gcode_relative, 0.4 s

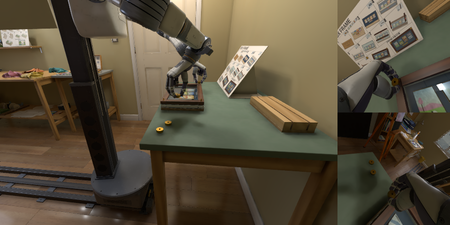R 373 -259 890, 1 -1 -100, -97 -26 -1, 17, tips 15 31 124, 24 64 125, 5 62 126, -10 41 57, -22 41 52. L 555 96 864, 0 1 -100, -100 3 0, 17, tips 15 -30 124, 24 -62 126, 6 -63 125, -10 -41 57, -22 -41 52. Base. Camera 302 -887 1078, 4 92 -40, 100 -6 -3

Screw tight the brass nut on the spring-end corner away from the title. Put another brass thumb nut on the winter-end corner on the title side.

T1 G91 G1 X-49.9 Y44.6 Z-6.3 A0.1 B0.0 C14.2 S2.2
T1 M100 (thumb) -1.3 0.2 0.2
T1 M100 (ring) -0.3 1.2 -1.0
T2 G91 G1 X-0.9 Y-0.3 Z0.6 A0.0 B0.2 C-35.0 S2.6
T2 M100 (ring) -0.1 -1.1 -1.1
T2 M100 (little) -0.4 -1.0 -0.9
